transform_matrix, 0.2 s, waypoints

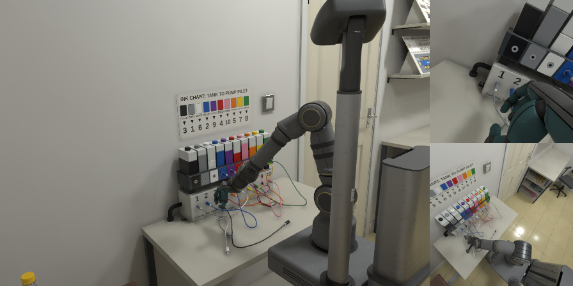R 465 165 121, 12 35 -93, 97 -24 3, 12, tips 14 22 91, 14 57 92, 6 37 62. Base. Camera -465 825 696, 79 -56 -26, -59 -81 -5
matrix: 0.207 0.971 0.117 0.465 0.909 -0.235 0.345 0.165 0.363 0.035 -0.931 0.121; gripper: 0.012; thumb: 0.014 0.022 0.091; index: 0.014 0.057 0.092; middle: 0.006 0.037 0.062
base: 0.000 0.000 0.000

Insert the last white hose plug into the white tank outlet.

matrix: 0.003 1.000 0.017 0.445 0.944 -0.008 0.331 0.173 0.331 0.016 -0.943 0.118; thumb: 0.015 0.022 0.091
